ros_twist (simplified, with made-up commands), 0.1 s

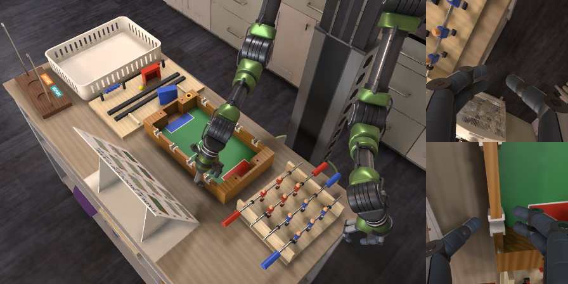R 681 24 934, -6 0 -100, -100 -2 6, 42, tips 0 -30 145, 12 29 146, -12 29 146. L 537 524 1021, -1 -10 -99, -41 91 -9, 23, tips 0 21 145, 12 -20 147, -12 -20 147. Base. Camera 1171 553 2056, -43 -45 -78, -73 68 1

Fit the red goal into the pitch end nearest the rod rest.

right_twist: {linear: {x: 0.002, y: 0.000, z: 0.094}, angular: {x: 0.00, y: 0.00, z: 0.00}}
right_gripper: {position: 0.042}
right_thumb: {thumb_x: 0.000, thumb_y: 0.000, thumb_z: 0.000}
right_index: {index_x: 0.000, index_y: 0.000, index_z: 0.000}
right_middle: {middle_x: 0.000, middle_y: 0.000, middle_z: 0.000}
left_twist: {linear: {x: 0.001, y: 0.000, z: 0.103}, angular: {x: 0.00, y: 0.00, z: 0.00}}
left_gripper: {position: 0.024}
left_thumb: {thumb_x: 0.000, thumb_y: 0.000, thumb_z: 0.000}
left_index: {index_x: 0.000, index_y: 0.000, index_z: 0.000}
left_middle: {middle_x: 0.000, middle_y: 0.000, middle_z: 0.000}
cmd_vel: {linear: {x: 0.000, y: 0.000}, angular: {z: 0.00}}
